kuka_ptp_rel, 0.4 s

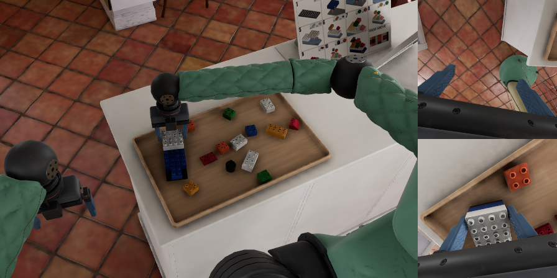R joints 74 2 -90 82 74 -87 87, 714 269 42, 0 0 -100, -11 -99 0, 69. L joints -53 70 62 137 86 -103 30, 407 560 230, 0 0 -100, 0 -100 0, 110. Torso joints 810. Base. Camera -48 359 1033, 58 -16 -80, -26 -97 1

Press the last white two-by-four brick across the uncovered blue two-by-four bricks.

R: PTP_REL {A1 0.05, A2 -0.01, A3 0.05, A4 0.06, A5 0.04, A6 -0.08, A7 0.05}
R: GRIP(68.7)
